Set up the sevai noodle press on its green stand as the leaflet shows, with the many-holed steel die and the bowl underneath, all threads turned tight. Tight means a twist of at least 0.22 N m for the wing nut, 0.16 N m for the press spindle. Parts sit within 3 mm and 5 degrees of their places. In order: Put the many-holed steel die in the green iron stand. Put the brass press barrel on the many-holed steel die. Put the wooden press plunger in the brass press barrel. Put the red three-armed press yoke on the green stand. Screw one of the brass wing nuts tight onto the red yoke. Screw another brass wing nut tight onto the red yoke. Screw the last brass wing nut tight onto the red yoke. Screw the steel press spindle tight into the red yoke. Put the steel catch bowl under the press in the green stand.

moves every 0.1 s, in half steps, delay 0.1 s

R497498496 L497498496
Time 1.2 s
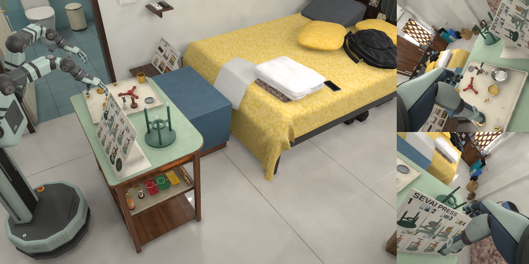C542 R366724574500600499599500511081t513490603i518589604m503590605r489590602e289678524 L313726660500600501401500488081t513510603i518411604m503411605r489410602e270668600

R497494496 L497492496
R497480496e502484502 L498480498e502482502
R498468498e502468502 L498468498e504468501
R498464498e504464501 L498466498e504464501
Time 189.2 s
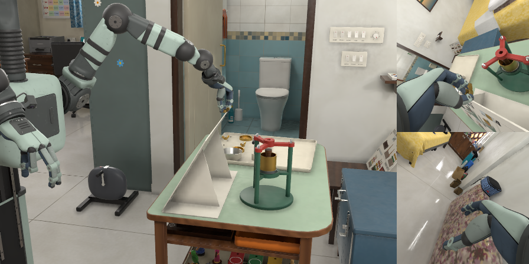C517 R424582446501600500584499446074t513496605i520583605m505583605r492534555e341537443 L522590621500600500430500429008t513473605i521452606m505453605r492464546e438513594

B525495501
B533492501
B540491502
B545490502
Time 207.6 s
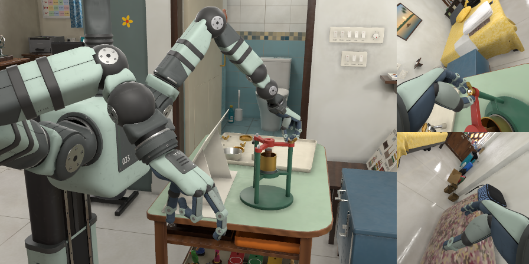C517 R499582399500600500586500448074t513496605i520583605m505583605r492534555e416538393 L578613609500600500407500462016t514478604i519447605m505452604r492466550e507515580

L499498497500554500500t498498500i500502500m500497501r500499501
L498498496500546500500i500499499m500495500
L498498496498542499500m500495500r500500502
L498498496498534499500t495498500
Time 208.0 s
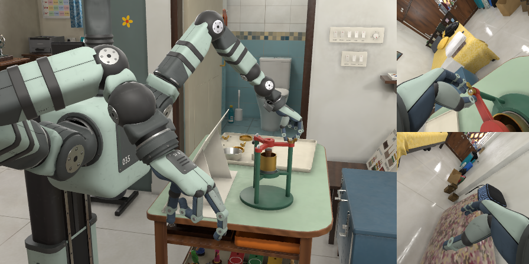C517 R499582399500600500586500448074t513496605i520583605m505583605r492534555e416538393 L579613609500600501400500503019t517480604i519446606m505449605r492465550e507518587

L498496496498524499500i502500500r500500502
L498496496500518500500t494496499i501502499m500501500
L498496496500516500500t494494498i501503499r500500499
L498496496500516500500r500500498
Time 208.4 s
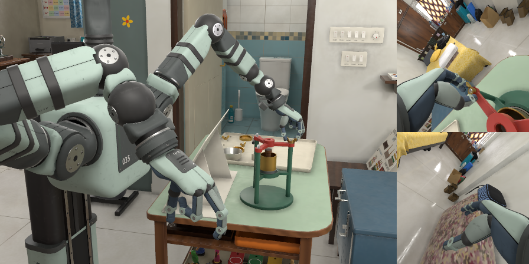C517 R499582399500600500586500448074t513496605i520583605m505583605r492534555e416538393 L579613609500600500402500521021t519479604i518445605m505446605r492465552e507521591

L498496496500516500500t494493498i501504499m500502499
L499496494500516500500t494489498i501506499m500503499r500500498
L499496494498516499500t494488497i501507498m500504498r500500498
L499496494498516499500
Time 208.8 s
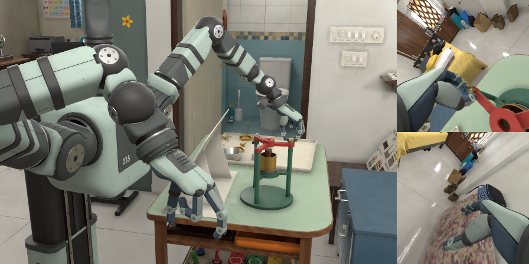C517 R499582399500600500586500448074t513496605i520583605m505583605r492534555e416538393 L579613609500600501405500531018t520477604i518445605m505448604r492465550e507522592

L499496494500516500500t493491498i501505499m499500500r500499498
L497498498500496500500t493493498m500498501
hold
Lr500499499
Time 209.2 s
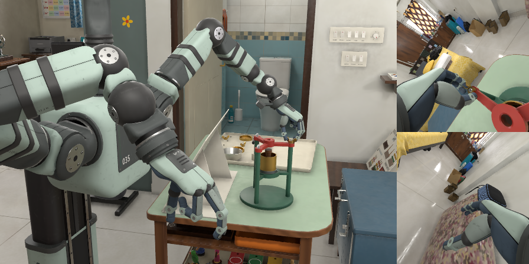C517 R499582399500600500586499448074t513496605i520583605m505583605r492534555e416538393 L579613609500600500407500536016t521476604i518445605m505450603r492465548e507523594

hold
hold
L499496494500478500500t494494499i501504499
L500494490500454500500t493498500i501501499m500497501r500501503
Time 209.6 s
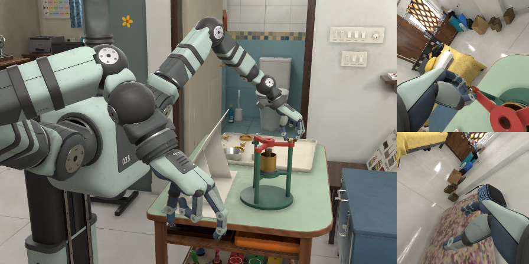C517 R499582399500600500586500448074t513496605i520583605m505583605r492534555e416538393 L579613609500600500406500534017t520476604i518445605m505449604r492464547e507523593

L500492490500444500500t493503501i501497500m500493502r500502506
L498486492500446500500t495505500i501495500m500492501r500504507
L496466495500464500500i501495500r500502506
L496442499t499503500i501497500e490474454
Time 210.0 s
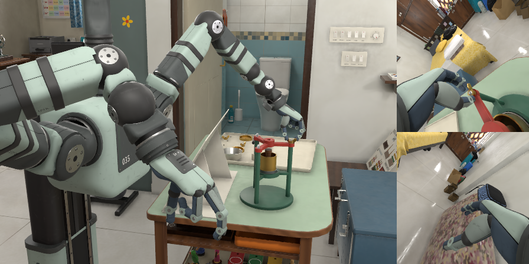C517 R499582399500600500586500448074t513496605i520583605m505583605r492534555e416538393 L579612608500600500400500499023t513479604i519442605m505443605r492466552e507518585

L495426504i500499500r500499502e493474447
L496420502e490476454
L500430500e489482466
L500448500e496490473
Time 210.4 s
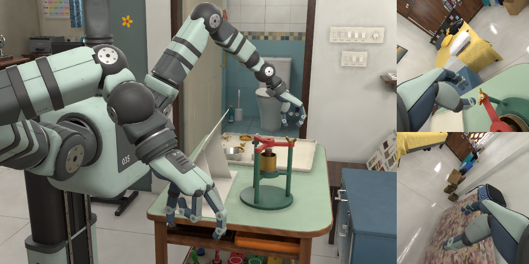C517 R499582399501600500586499448074t513496605i520583605m505583605r492534555e416538393 L579598608501600500400501493029t513482604i520440605m505440605r492466556e504512576

L497472501499500502500t500499500
hold
hold
hold
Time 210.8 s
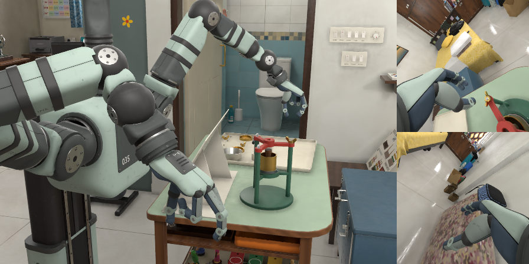C517 R499582399500600500586500448074t513496605i520583605m505583605r492534555e416538393 L579591607500600500400500493028t513481604i520440605m505440605r492466556e503510572

hold
B495501500
B485504501
B474507501
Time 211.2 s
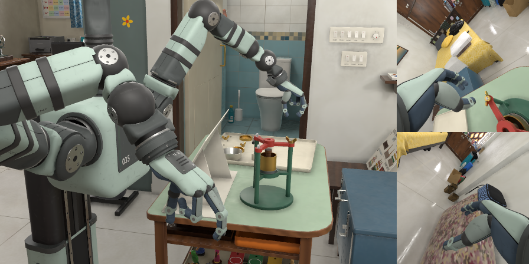C517 R499582399500600500586500448074t513496605i520583605m505583605r492534555e415538394 L579591608500600500400500493028t513481604i520440605m505440605r492466556e503510573

B463509502
B454511502
B446513503
B440515503
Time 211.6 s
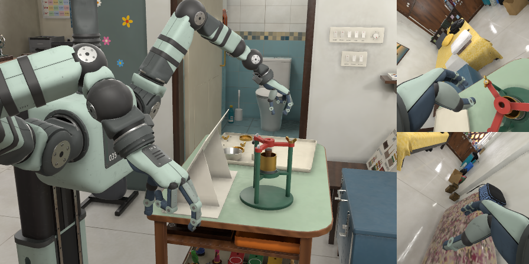C517 R487582408501600500586500449074t513496605i520583605m505583605r492534555e404538402 L566591617500600500400500492028t513481604i520440605m505440605r492466556e490510582

B435516503
B433517503
B432517503
B433516503
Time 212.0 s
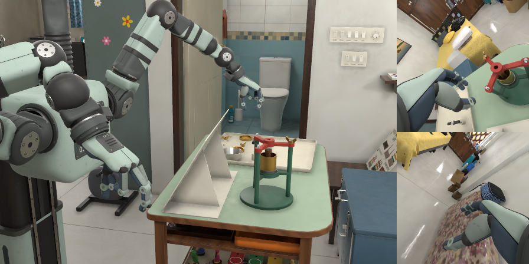C517 R466582424500600500586500449074t513496605i520583605m505583605r492534555e383538417 L543591633500600500400500492028t513481604i520440605m505440605r492466556e468510597

B435515503
B440515503
B446514502
B455511502
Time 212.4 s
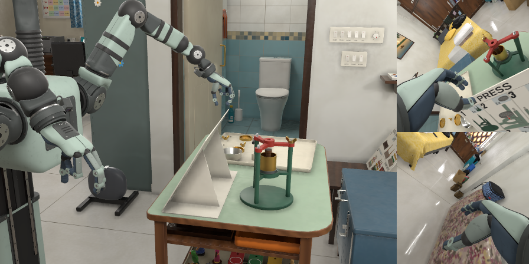C517 R443582440501600500587499450074t513496605i520583605m505583605r492534555e361538432 L518591650500600500400500491028t513481604i520440605m505440605r492466556e444510613

B464509502
B474506501
B484504500
B494503500
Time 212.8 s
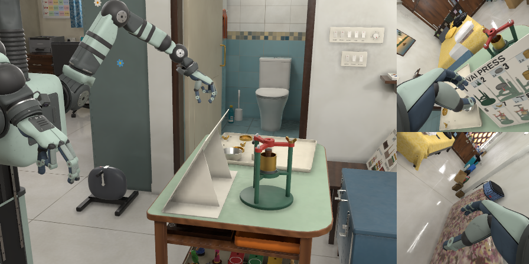C517 R430581450501600500587499451074t513496605i520583605m505583605r492534555e348537441 L504591660500600500400500490028t513481604i520440605m505440605r492466556e430510623

B501507501
B503516501
B504527501
B504537501
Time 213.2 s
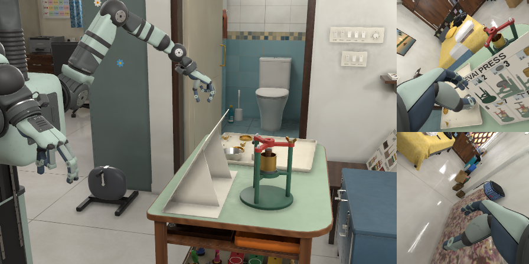C517 R431582451501600500587500451074t513496605i520583605m505583605r492534555e348538445 L505591662500600500400500490028t513481604i520440605m505440605r492466556e430510626

B505546502
B506553502
B507559502
B508563502
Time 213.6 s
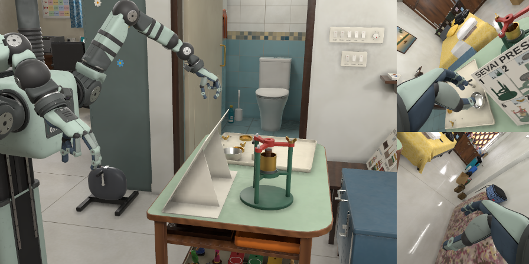C517 R439582469501600500587499451074t513496605i520583605m505583605r492534555e357537461 L512591681500600500401500490028t513481604i520440605m505440605r492466556e438511643

B508565502
B508566502
B508566502
B508565503
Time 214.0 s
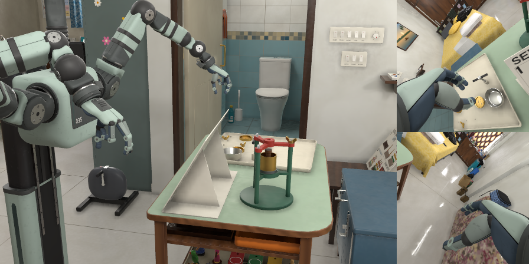C517 R452582494500600500587500452074t513496605i520583605m505583605r492534555e369538485 L524591705500600500401500489028t513481604i520440605m505440605r492466556e449510667

B507561503
L498498499 B506555502
B506548501
B505540501
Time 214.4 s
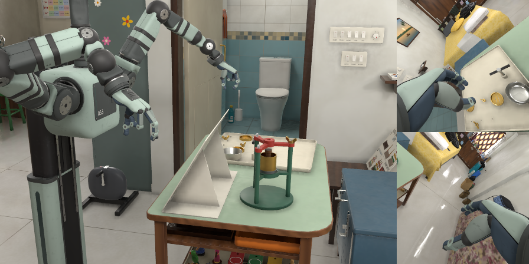C517 R464582518500600500588500452074t513496605i520583605m505583605r492534555e381538508 L534592730500600499401500488028t513481604i520440605m505440605r492466556e460510691

B504531501
B502521501
B501511501
hold
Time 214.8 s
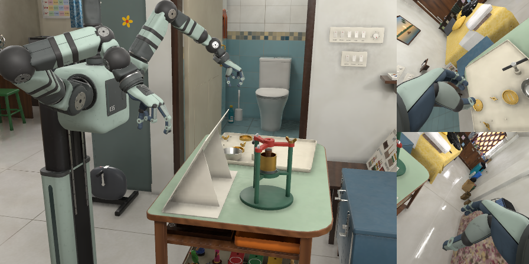C517 R470582531500600500588500452074t513496605i520583605m505583605r492534555e387538520 L540591743500600499401500488028t513481604i520440605m505440605r492466556e465510704

hold
hold
hold
hold
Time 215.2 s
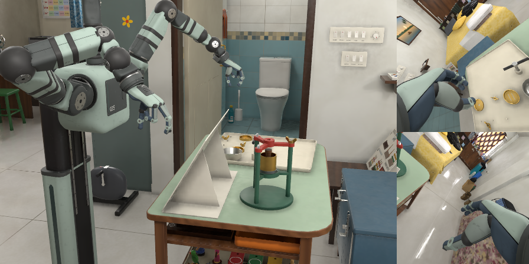C517 R470582531501600500588500452074t513496605i520583605m505583605r492534555e387538521 L539591743500600500401500488028t513481604i520440605m505440605r492466556e466510705

hold
hold
hold
L497496501500498500500t500501500m500499500
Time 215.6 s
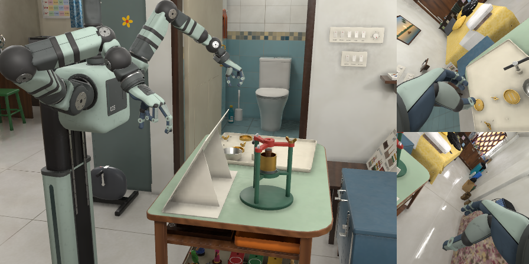C517 R470582531500600500588500453074t513496605i520583605m505583605r492534555e388538521 L539591744500600500401500488028t513481604i520440605m505440605r492466556e466510705

L495490511500490500500t500503500i500498500m500497500
L494488527500478500500
L490522546500460500500
L487566561500446500500
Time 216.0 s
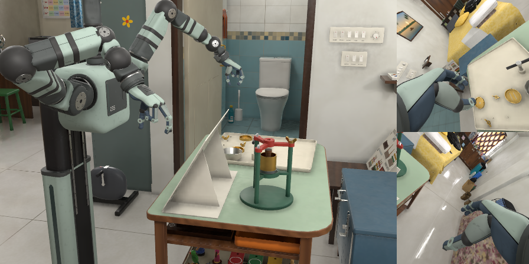C517 R470582531500600500588500453074t513496605i520583605m505583605r492534555e387538521 L539590746500600500402500481032t513483604i520439605m505438605r492466556e465510704

L486598566500442500500
L488606567500442500500
L489608563500446500500
L487610559502448501500
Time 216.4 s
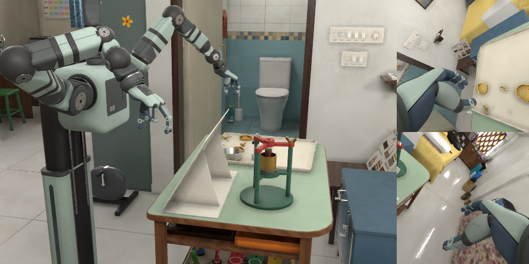C517 R470582531501600500588500453074t513496605i520583605m505583605r492534555e388538521 L537607759500600499417499444033t513484604i520438605m505437605r492466556e475517706

L486610556502450501500
L488612553501452498500
L489610548501458498500
L489606544500462500500
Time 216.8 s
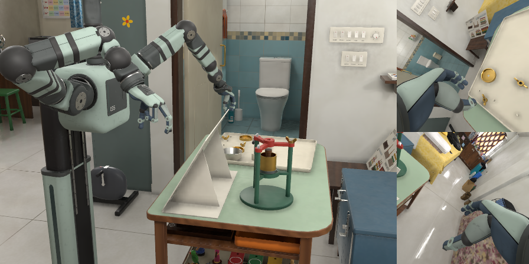C517 R470582531501600500588500453074t513496605i520583605m505583605r492534555e387538521 L534630771500600500442500418033t512484604i520438605m505437605r492466556e486532712

L492594533500470500500
L493580524500478500500
L495560514503486499500
L495544507
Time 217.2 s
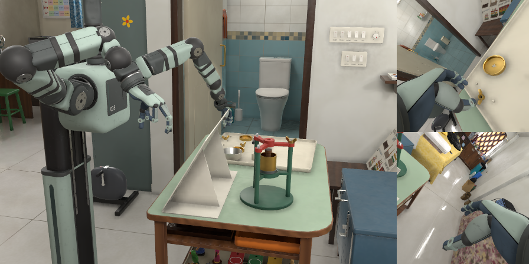C517 R470582531500600500588500453074t513496605i520583605m505583605r492534555e387538521 L533650778500600499462499408033t512484604i520438605m505437605r492466556e492550718

L497526501501498498500
L497514501
L498504499
hold
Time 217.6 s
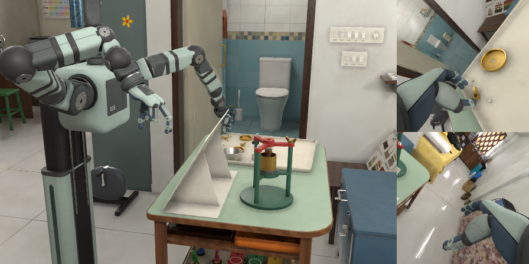C517 R470582531500600500588500453074t513496605i520583605m505583605r492534555e387538521 L533657780500600500465501406033t512484604i520438605m505437605r492466556e494556719

hold
L498498499
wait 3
L498502499
L498506499499500502500
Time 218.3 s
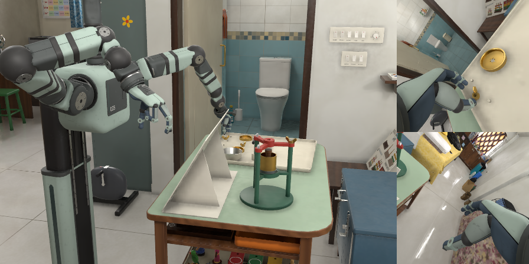C517 R470582531500600500588500453074t513496605i520583605m505583605r492534555e387538521 L533658779500600500465501406033t512484604i520438605m505437605r492466556e494556719

L496508499499502502500
L496510499
L497510501
L497510501
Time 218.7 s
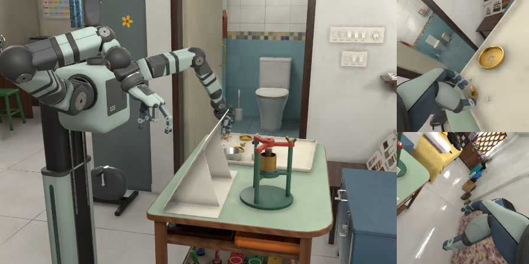C517 R470582531500600500588500453074t513496605i520583605m505583605r492534555e387538521 L532660779500600500464500407033t512484604i520438605m505437605r492466556e494557719

L497510501
L498510499
L498510499
L497510501
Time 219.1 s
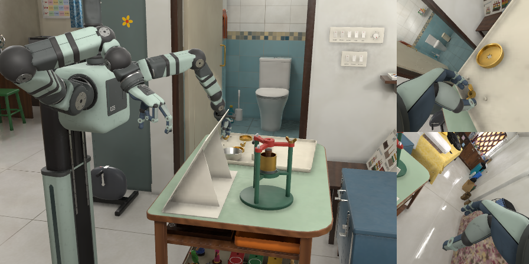C517 R470582531500600500588500453074t513496605i520583605m505583605r492534555e387538521 L532662779500600500464500407033t512484604i520438605m505437605r492466556e494560720

L497510501
L498508499
L498506499
L498504499
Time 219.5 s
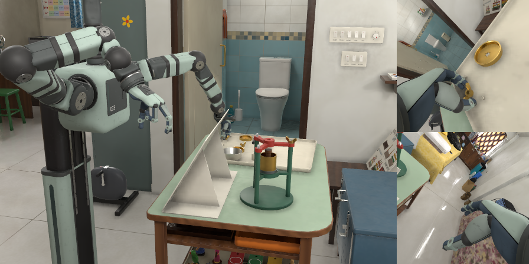C517 R470582531500600500588500453074t513496605i520583605m505583605r492534555e387538521 L532664779500600500464500407033t512484604i520438605m505437605r492466556e495562720

L498504499
L498504499
L498498499
hold
L497498501
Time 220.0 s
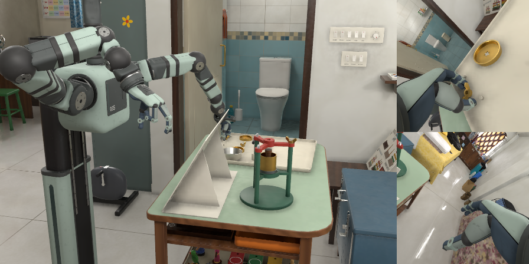C517 R470582531501600500588500453074t513496605i520583605m505583605r492534555e387538521 L532665779500600500464500407033t512484604i520438605m505438605r492466556e495563720

hold
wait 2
Lt500499500
L498500499500502500500t500495500i500503500m500503500
Li500504500m500504500
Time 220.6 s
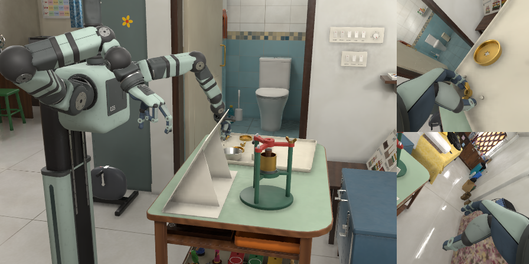C517 R470582531500600500588500453074t513496605i520583605m505583605r492534555e387538521 L532665779500600500464500407033t513483604i520438605m505438605r492466556e495562720

Lt500495500i500504500m500504500
Lt500496500i500504500m500504500
Lt500496500i500504500m500504500
Lt500496500i500504500m500504500
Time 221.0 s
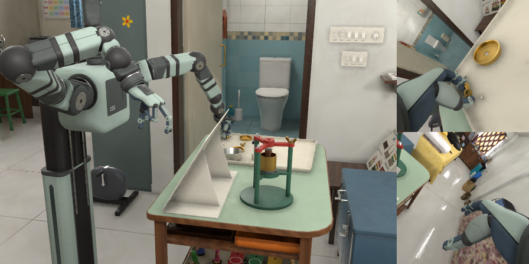C517 R470582531501600500588500453074t513496605i520583605m505583605r492534555e387538521 L532665779500600500463500407022t513477604i520442605m505443605r492466556e495563720

Lt500496500i500505500m500504500
Lt500496500i500505500m500504500
Lt500496500i500505500m500504500
Lt500496500i500506500m500504500
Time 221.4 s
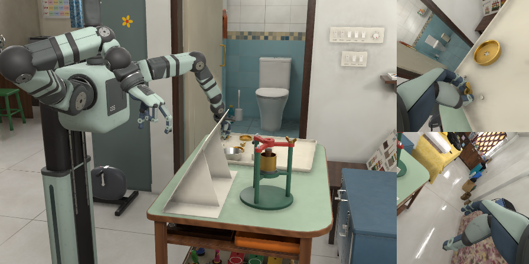C517 R470582531501600500588500453074t513496605i520583605m505583605r492534555e387538521 L532665779500600500463500407013t513473605i520446606m505447605r492466556e495562720

Lt500501500i500504500m500505500
L498500499498500499500t500496499i500503499m500501500r500500499
Lt501490496i499504498m500502498r500500498
Lt502484494i499506497m500504497r500500497
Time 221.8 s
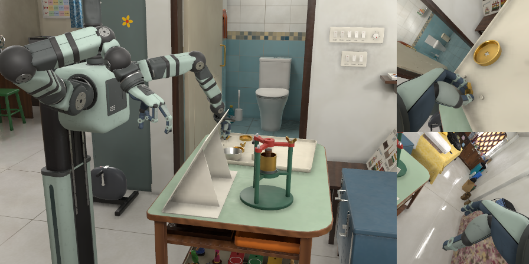C517 R470582531500600500588500453074t513496605i520583605m505583605r492534555e387538521 L532665779500600500463500407011t513473605i520449606m505450605r492466555e495562720

hold
L497496501t501487496i499507498m500506498r500500498
L499474502t501488496i498508498r500500498
L499448502r500500498
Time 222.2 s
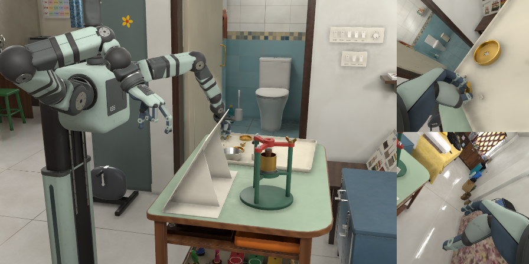C517 R470582531500600500588500453074t513496605i520583605m505583605r492534555e387538521 L532665779500600499463499407009t513470604i521448605m506449605r492466552e495562720

L498424499
L496412499m499506497r500500498
L497404501
L497404501
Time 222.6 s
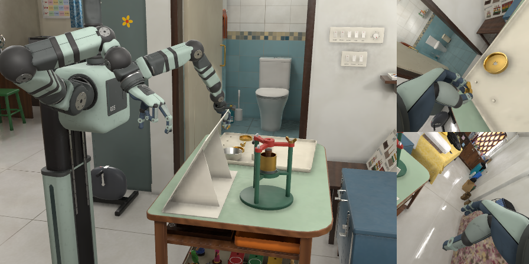C517 R470582531500600500588500452074t513496605i520583605m505583605r492534555e387538521 L532649779500600499463499407008t513470604i520448606m505450605r492466550e492551719

L500412500t502488496r500499498
L499422502
L497438501
L497452501
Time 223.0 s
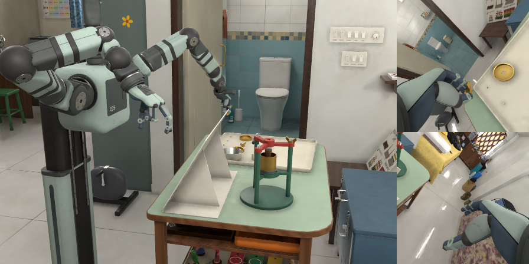C517 R470582531500600500588500453074t513496605i520583605m505583605r492534555e387538521 L532632779500600499463499407008t513470604i520448606m505450605r492465548e488537716

L497474501r500499499
hold
hold
hold
B500500497
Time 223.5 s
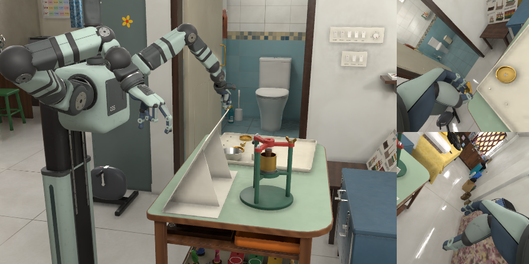C517 R470582531500600500588500453074t513496605i520583605m505583605r492534555e387538521 L532628779500600499463499407008t513470604i520448606m505450605r492464547e486533715

B500500490
B500500479
B499500467
B499500456
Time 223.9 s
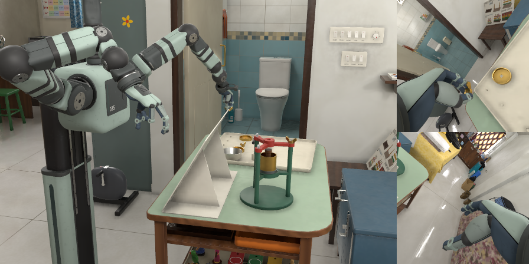C517 R467582529500600500587500450074t513496605i520583605m505583605r492534555e384538522 L536628776500600499461499408008t513470604i520448606m505450605r492464547e488534712

L497496498 B499499447
B499499438
B499500431
B499500425
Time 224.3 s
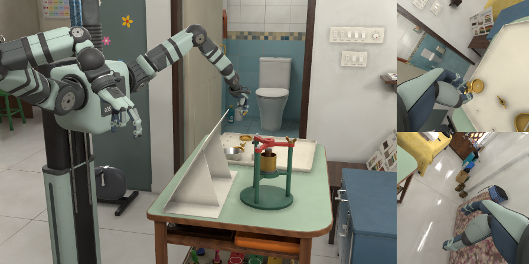C517 R449582520500600500578500438074t513496605i520583605m505583605r492534555e366538525 L553628753500600499448499415008t513470604i520448606m505450605r492464547e496533698

B499500421
L497498501501500498500 B498499418
B498499417
B498499418
